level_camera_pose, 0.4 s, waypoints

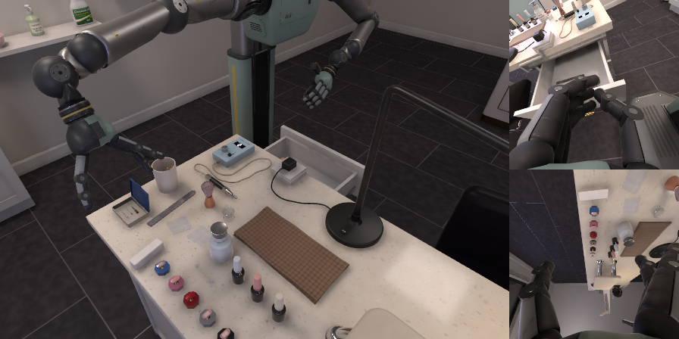R -291 476 527, 38 87 -32, 63 1 77, 126, tips 0 -73 145, 23 101 130, 0 71 146, -23 101 130. L 207 682 1236, -59 50 -64, -51 38 77, 0, tips 0 8 145, 23 -2 146, 0 -6 147, -23 -2 146. Camera 904, -1 64 77, 100 1 0
R427619382538587468563501577126t500500500i500500500m500500500r500500500 L552671559441550436449538577000t500500500i500500500m500500500r500500500

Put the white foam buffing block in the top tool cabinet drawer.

R427644382538587468563501577126i500502499r500502499 L552696559t500498499m500503498
